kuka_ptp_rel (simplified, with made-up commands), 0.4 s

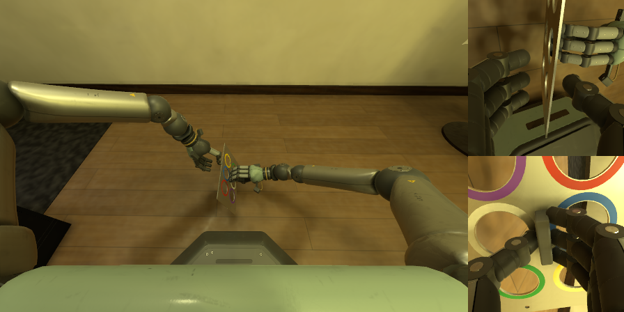R joints 60 38 -108 81 3 34 54, 518 3 150, 7 95 -31, 5 30 95, 5, tips 0 -14 144, 23 9 146, 0 9 146, -23 10 146. L joints 105 38 -123 105 -40 18 -114, 518 88 264, -3 -45 -90, -5 -89 45, 31, tips 0 26 145, 23 -24 147, 0 -23 146, -23 -24 147. Torso joints 89. Base. Head 0 52. Camera 129 0 809, 62 0 -79, 0 -100 0

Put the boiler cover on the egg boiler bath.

R: PTP_REL {A1 9.40, A2 1.41, A3 -5.03, A4 0.72, A5 -9.12, A6 5.40, A7 -2.78}
R: GRIP(0.0)
L: PTP_REL {A1 3.79, A2 5.88, A3 -0.80, A4 6.51, A5 -4.68, A6 -5.98, A7 9.78}
L: GRIP(31.5)
